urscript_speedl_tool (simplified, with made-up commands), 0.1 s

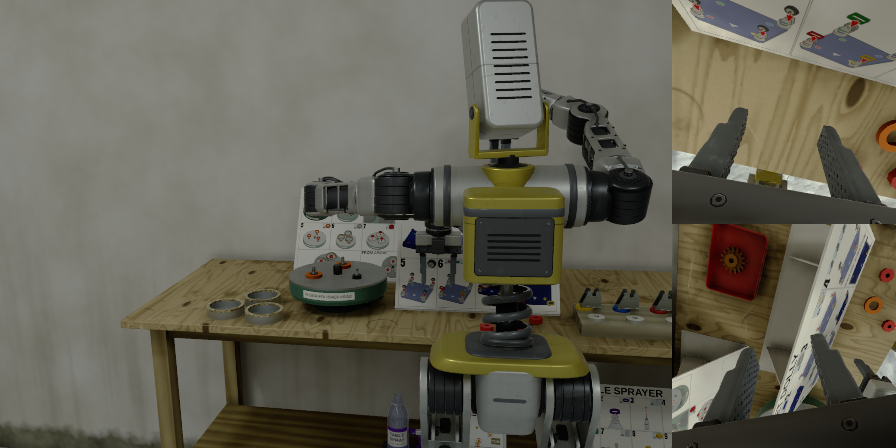R 437 231 1759, 0 100 1, 28 1 -96, 45. L 243 492 1576, -1 100 0, 99 1 -17, 60. Base. Camera 594, -1 21 98, 100 3 0

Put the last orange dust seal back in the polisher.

right: speedl(in_tool([0.000, 0.000, 0.000, 0.00, 0.00, 0.00]), a=5)
right: rq_move(150)
left: speedl(in_tool([-0.027, 0.213, 0.073, 0.00, 0.00, 0.00]), a=5)
left: rq_move(116)
set_base([0.000, 0.000, 0.00])
